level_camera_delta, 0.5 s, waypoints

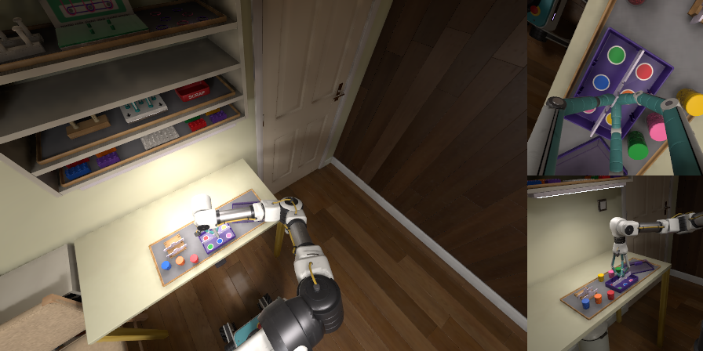R -251 1051 422, 1 100 0, -56 1 83, 0, tips 0 -6 199, 5 4 198, -3 4 199. Camera 1112, 0 80 60, 100 0 0

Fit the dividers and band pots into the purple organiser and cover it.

R500525500500500500559t500533483i462476475m538475474
